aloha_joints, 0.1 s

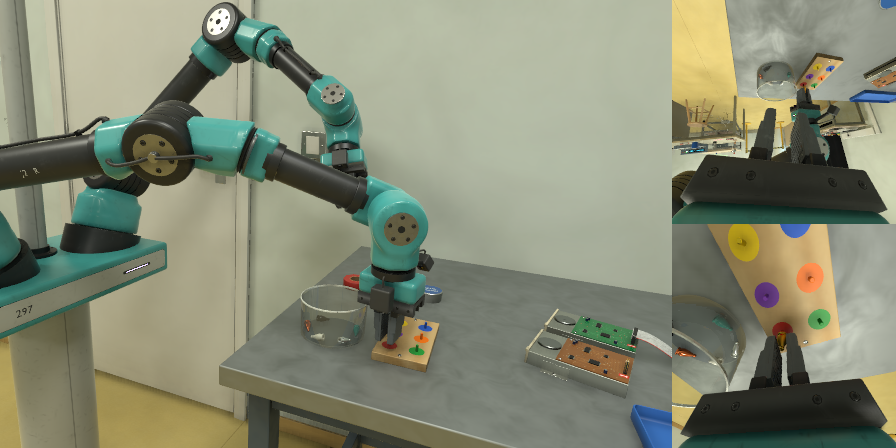R joints -15 75 41 -17 68 122, 832 -44 46, 1 7 -100, 98 -18 -1, 10. L joints -7 33 93 16 39 88, 674 165 216, 25 -52 -82, 97 14 21, 22. Camera 953 -705 378, -31 92 -23, 94 33 6
[-0.121, 0.577, 1.620, 0.279, 0.677, 1.528, 0.23, -0.267, 1.312, 0.719, -0.291, 1.194, 2.137, 0.11]

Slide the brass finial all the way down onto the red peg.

[-0.121, 0.577, 1.620, 0.279, 0.677, 1.528, 0.23, -0.265, 1.315, 0.721, -0.292, 1.189, 2.137, 0.07]
